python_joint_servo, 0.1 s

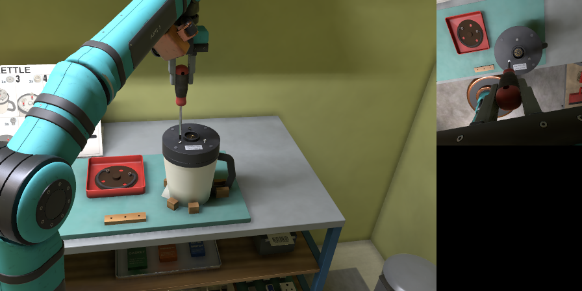R joints 56 0 74 0 105 144, 380 -474 396, 0 0 -100, -34 -94 0, 31. Base. Camera -412 10 811, 67 -51 -54, -57 -82 7
arm.servo_j([0.980, 0.009, 1.295, 0.003, 1.834, 2.511])
arm.gripper.move(0.031)
base.move(0.000, 0.000, 0.000)

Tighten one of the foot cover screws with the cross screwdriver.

arm.servo_j([0.984, 0.025, 1.241, 0.003, 1.874, 2.036])
arm.gripper.move(0.022)
